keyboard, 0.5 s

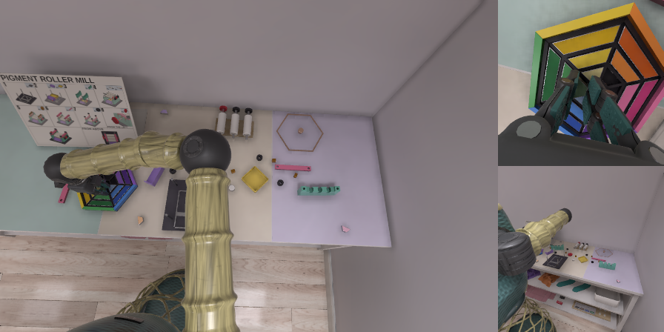R -513 958 258, -1 100 0, 5 0 100, 18. Base. Camera 1000, 5 93 35, 100 -5 0

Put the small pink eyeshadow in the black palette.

> f5 q1 z15
